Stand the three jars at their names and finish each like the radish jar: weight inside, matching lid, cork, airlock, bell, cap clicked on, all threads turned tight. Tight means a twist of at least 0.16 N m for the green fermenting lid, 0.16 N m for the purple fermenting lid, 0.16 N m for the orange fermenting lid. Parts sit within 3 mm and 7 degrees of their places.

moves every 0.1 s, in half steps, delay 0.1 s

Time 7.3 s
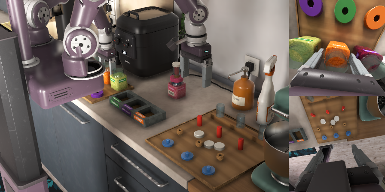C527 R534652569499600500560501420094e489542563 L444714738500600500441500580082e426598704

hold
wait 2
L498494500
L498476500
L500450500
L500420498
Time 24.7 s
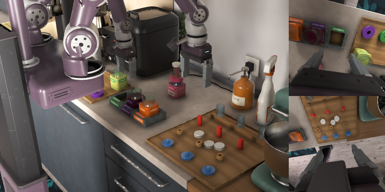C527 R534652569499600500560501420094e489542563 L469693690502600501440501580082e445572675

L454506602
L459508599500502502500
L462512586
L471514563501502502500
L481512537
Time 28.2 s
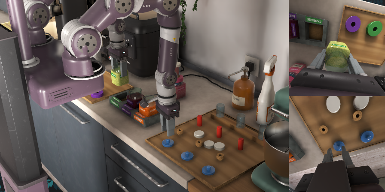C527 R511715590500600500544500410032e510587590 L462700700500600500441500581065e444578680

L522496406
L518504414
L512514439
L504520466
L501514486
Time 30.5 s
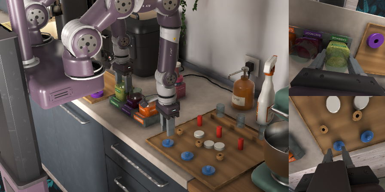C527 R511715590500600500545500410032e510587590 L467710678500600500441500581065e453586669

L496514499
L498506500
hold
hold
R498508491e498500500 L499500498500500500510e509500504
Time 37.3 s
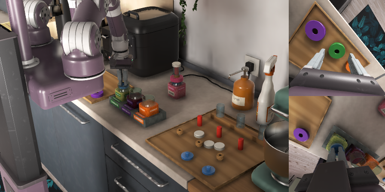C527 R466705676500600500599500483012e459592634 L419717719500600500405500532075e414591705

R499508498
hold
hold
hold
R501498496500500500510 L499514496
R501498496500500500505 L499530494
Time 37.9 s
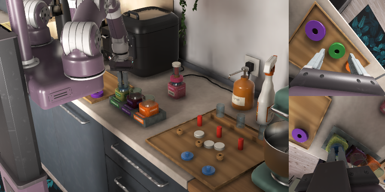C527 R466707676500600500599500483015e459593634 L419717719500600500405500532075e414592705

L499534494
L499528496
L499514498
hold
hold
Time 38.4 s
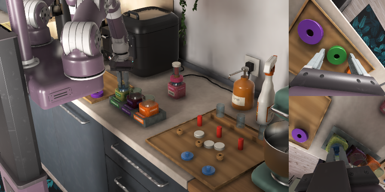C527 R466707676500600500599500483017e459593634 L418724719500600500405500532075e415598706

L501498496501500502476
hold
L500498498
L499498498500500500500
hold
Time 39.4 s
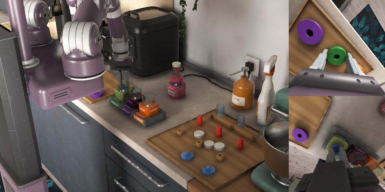C527 R466703676500600500599500483017e459589633 L418724719500600500405500532059e415598706

R512422476500506500500
R529442447500516502500
R543474420500526502514 L500494498
R550498407500532500500 L501476496
R551508405498532500500 L506456493
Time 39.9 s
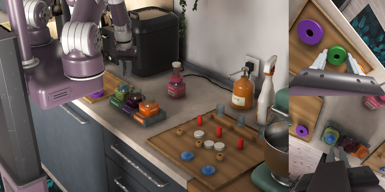C527 R473691664500600501595500469031e465574625 L418723719500600500405500532059e415597706

R551514403498532500500 L529446474
R551516405500532500500 L552444454500502500500
R553518403500532500500 L567446442
R553518403500532500500 L572448437
R551520405498532500500 L574452437
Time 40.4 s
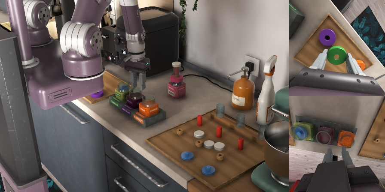C527 R487695639500600501582501443031e478571616 L430710709500600501405500533059e426582696

R550518407498532500500 L572454437
R550518407500530500500 L573454435
R551518405500530500500 L574454435
R551518403498532500500 L576458436
R553518405500532498500 L577464434500502500500
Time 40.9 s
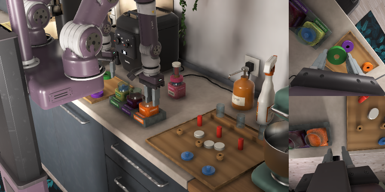C527 R500700614499600500562501422031e493574603 L450697693500600501405500533059e440572679

R551520405500532498500 L574478437
R551520405500532500500 L566494443
R551520405500530500500 L544512461498500500500
R548520406500530500500 L523524479
R548522408500532500500 L508518492
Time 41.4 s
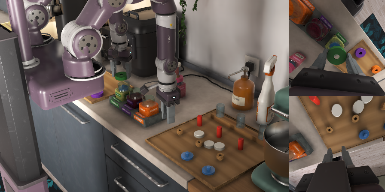C527 R514705589500600500537500407031e508578584 L467695679499600500406499533059e449573668

R547524410500532500500
R544528416500528498500
R539532427500524498500
R528532449500518498500
R517528471500510498500 L498500501
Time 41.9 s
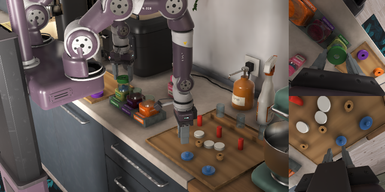C527 R525713568500600500512500401031e516587566 L468697678500600500406500533059e450573668

R507516489
hold
R498498500500500500500
hold
R498498500
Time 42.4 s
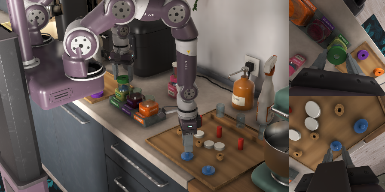C527 R527716566500600500509500400031e517589564 L467697679500600500406500533059e450574668

L498500500
L499506498
L497512497
L496514499
L496512499
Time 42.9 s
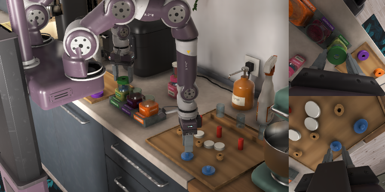C527 R527716566500600500509500400031e517589565 L468699678499600500406499533059e451576668

L496506499
L496504499
hold
hold
L496500499
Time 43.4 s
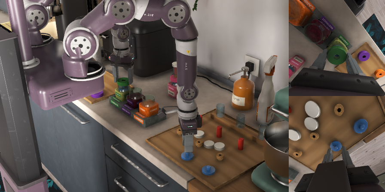C527 R527716566500600500509500400031e517589565 L468700678499600500406499533059e451576668

L496496499
hold
L496500499
L496504499
L496504499
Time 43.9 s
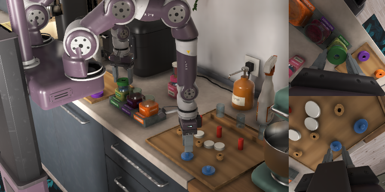C527 R527716566500600500509500400031e517589565 L467700678500600500406500533059e451576668

hold
L498500501
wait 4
L496498499
hold
hold
hold
L496504501
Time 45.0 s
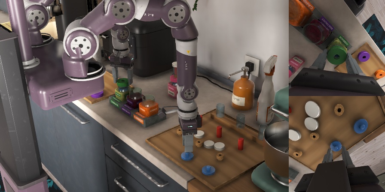C527 R527716566500600500509500400031e517589565 L467701678500600500406500533059e451577668

L496510501
L498508500
L498504500500506500500
L498504500500530500500
L498504500500558500500
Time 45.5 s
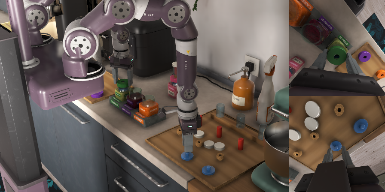C527 R527716566500600500509500400031e517589565 L467702678500600500409500542059e451578668

L498504500500582500500
L498504500498596500500
L499504498498600500500
L499504498498602500500
L499504498498602500500
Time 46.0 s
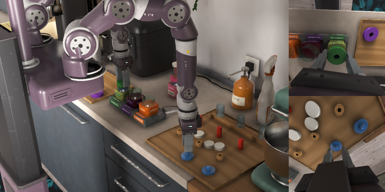C527 R527716566500600500509500400031e517589565 L467702678500600501472499596059e451578669

L499504498498602500500
L499504496498604500500
L499504496496604499500
L497504497496602501500
L497504495498602501500
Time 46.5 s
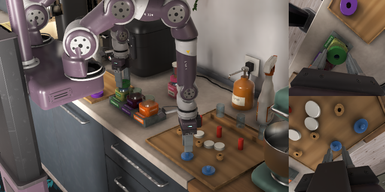C527 R527716566500600500509500400031e517589565 L467702679500600501562499579059e452578669

L497504495498602501500
L497504495498602501500
L495504495498602501500
L495504495498604501500
L495504497498604501500
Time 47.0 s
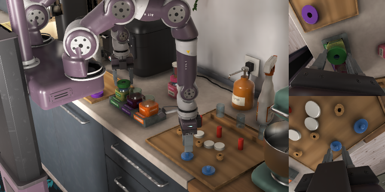C527 R527716566500600500509500400031e517589565 L468702679500600501600500496059e452578669

L493504496498600501500
L493504496498590501500
L493504496497574503510
L493504496499544504500
L498500500500510500500
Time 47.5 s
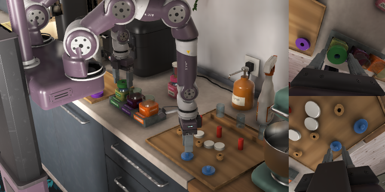C527 R527716566500600500509500400031e517589564 L467703678499600500573501431069e453578669

L498498500500470500500
L498498500500436500500
L496498499500412500500
L496500501502398500500
L498500501502392500500
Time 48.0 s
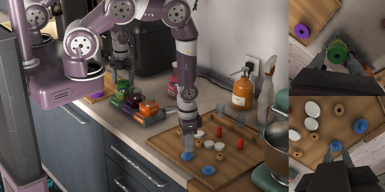C527 R527716566500600500509500400031e517589565 L467703678499600500599501485069e452578669

L498498500502390500500
L496498499502390500500
L496498499502392500500
L498498500502392500500
L498498500500390500500
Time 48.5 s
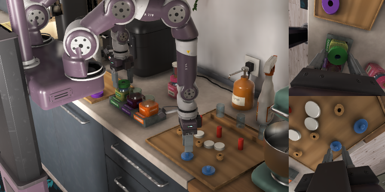C527 R527716566500600500509500400031e517589565 L467703678499600500564500577069e452578669

L498500500500390500500
L498500501502390500500
L498498501502392500500
L498498500502392500500
L498498500502390500500
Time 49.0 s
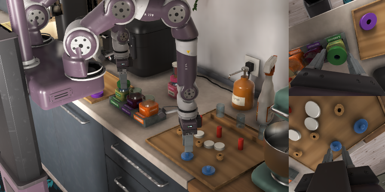C527 R527716566500600500509500400031e517589565 L467703678500600500468500595069e452578669

L498498500502390500500
L498500500500390500500
L496500499500390500500
L496498501502392500500
L498498501502392500500
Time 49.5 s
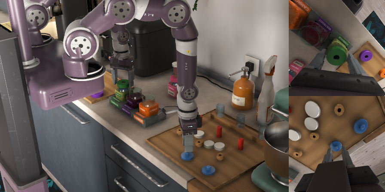C527 R527716566500600500509500400031e517589565 L467703678499600500402499521069e452578669

L498498500502390500500
L498498500502392500500
L498498500502406499500
L498500500502422499500
L496500499500454500500
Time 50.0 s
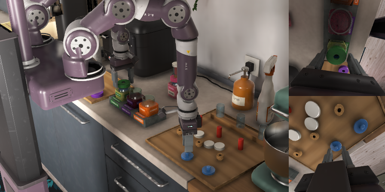C527 R527716566500600500509500400031e517589565 L467703678500600500424500435069e452578669

L496498501500484500500
L498498501
L498498500500502500485
hold
L498498500500500500500
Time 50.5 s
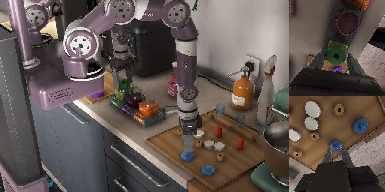C527 R527716566500600500509500400031e517589565 L467703678500600500428500430059e452578669

hold
L496500499500506500500
L496500499500532500494
L496500499500562500500
L496500499498588500500
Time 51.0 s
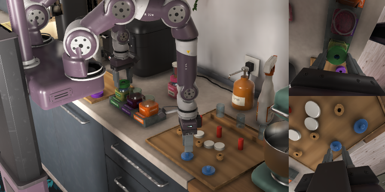C527 R527716566500600500509500400031e517589565 L467703678499600501414500449059e452578669

L496500499498602500500
L496500499498608500500
L496500499498610500500
L496500499498608500500
L496500499498608500500
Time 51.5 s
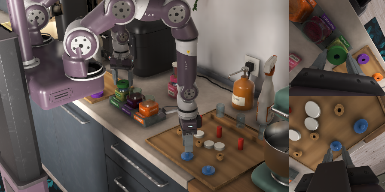C527 R527716566500600500509500400031e517589565 L467703678500600501410499544059e453578669

L496500499498610500500
L496500499496610499500
L497500497496608499500
L497500497496608499500
L497500497496610499500
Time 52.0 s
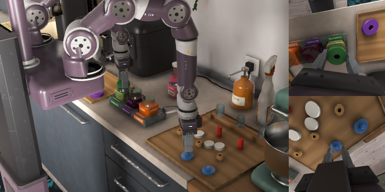C527 R527716566500600500509500400031e517589565 L467703679500600501492499600059e453578669

L497500495496610501500
L497500495498608501500
L495500495498608501500
L495500497496610501500
L495500497496610501500
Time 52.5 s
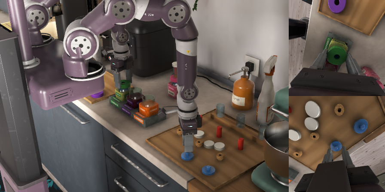C527 R527716566500600500509500400031e517589565 L467704678501600501581499558059e453578669

L495500497497608503500
L495500497497600503500
L494500499498564501500
hold
L494500499
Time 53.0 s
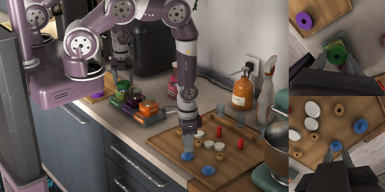C527 R527716566500600500509500400031e517589564 L467704678501600500600499493059e453579670

hold
L494500499499506504500
L494500499499544504500
L495500497500584502500
L495500497498592501500
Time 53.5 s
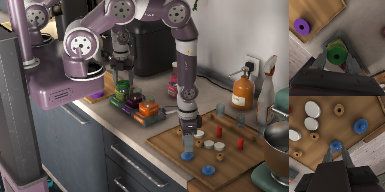C527 R527716566500600500509500400031e517589564 L468704678500600501596500471059e454579670

L494502499498580501500
L494502499498548501500
L496500499500518500500
hold
hold
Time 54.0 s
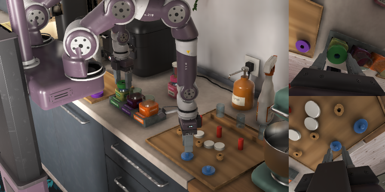C527 R527716566500600500509500400031e517589565 L467704678500600500572500431059e454579670

L498500500500500500510
hold
hold
hold
L498498501500496500500
L498498501500476500500
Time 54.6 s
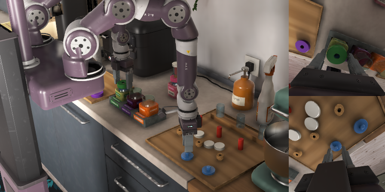C527 R527716566500600500509500400031e517589565 L467704678499600500572501431069e454579670

L498498500500452500500
L498498500500442500500
L498498500502444500500
L496498499502464500500
hold
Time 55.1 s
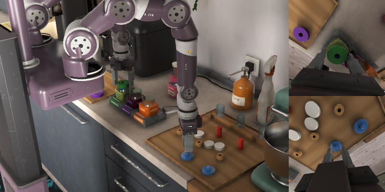C527 R527716566500600500509500400031e517589565 L467704678499600500594501467069e454579670

hold
L498500501500500500482
hold
hold
hold
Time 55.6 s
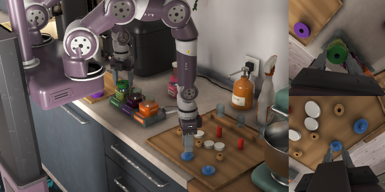C527 R527716566500600500509500400031e517589565 L467704678499600500595501469059e454579670

L496498499500506498500
L496498499499526498500
L498498501498548500500
L498498501500562500500
L498498501500562500500
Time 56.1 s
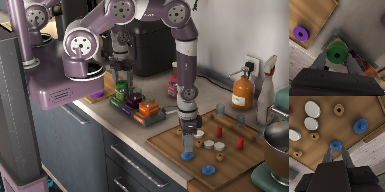C527 R527716566500600500509500400031e517589565 L467704678499600500586500450060e454579670

L498498500500540502500
hold
hold
R497514503e517514506 L498498500500502498510e498500500
R496528507e521530509
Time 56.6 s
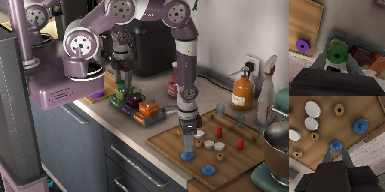C527 R527716566500600500509500400031e518590565 L467704678499600500573501431064e454579670

R495534505e513532507
R498526501
R498514501
hold
hold
